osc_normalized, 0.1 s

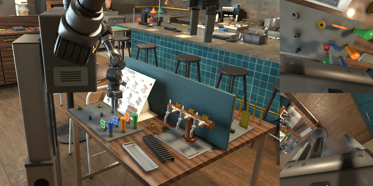R 434 -340 691, 0 0 -100, 0 -100 0, 110. L 227 432 124, 0 0 -100, 47 -88 1, 19. Base. Camera 141 -1113 817, 14 92 -36, 99 -15 2

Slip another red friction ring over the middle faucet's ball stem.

[0.000, 0.000, 0.000, 0.000, 0.000, 0.000, -1.00, 0.139, -0.098, 0.068, 0.000, 0.000, 0.000, 0.74, 0.000, 0.000, 0.000]
